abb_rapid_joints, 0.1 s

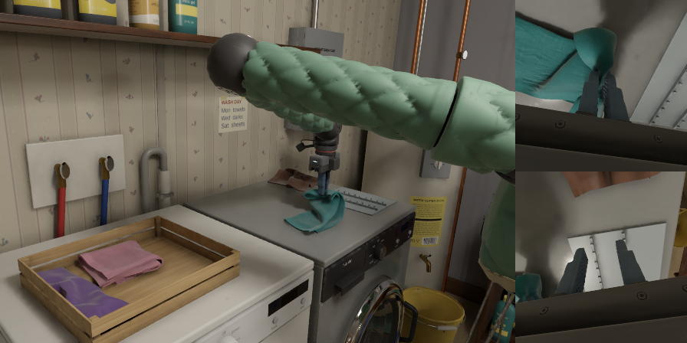R joints 93 51 -97 105 -89 85 -130, 776 -260 117, 0 0 -100, 6 -100 0, 38. L joints 103 20 -112 109 96 -68 86, 662 -83 79, 0 -3 -100, 1 -100 3, 9. Torso joints 654. Base. Camera 35 944 449, 64 -72 -26, -74 -67 4
T_ROB_R: MoveAbsJ [93.5,50.8,-96.6,104.9,-89.5,85.1,-129.5], vmax, fine, tool0;
T_ROB_R: g_MoveTo 37.5;
T_ROB_L: MoveAbsJ [103.5,19.7,-111.7,109.2,96.5,-68.0,86.4], vmax, fine, tool0;
T_ROB_L: g_MoveTo 8.6;
Set_torso [653.5];
Set_base [0.0,0.0,0.0];

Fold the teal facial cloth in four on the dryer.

T_ROB_L: MoveAbsJ [102.4,19.2,-111.4,109.0,95.7,-66.8,87.1], vmax, fine, tool0;
T_ROB_L: g_MoveTo 7.5;
